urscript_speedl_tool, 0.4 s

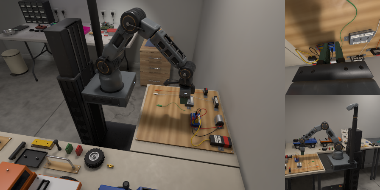R 220 601 696, 5 100 0, 20 -1 98, 17. Base. Camera 707, 0 63 78, 100 1 0

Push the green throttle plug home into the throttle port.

speedl(in_tool([0.096, 0.033, -0.023, 0.00, 0.69, 0.03]), a=5)
rq_move(159)
set_base([0.000, 0.000, 0.000])
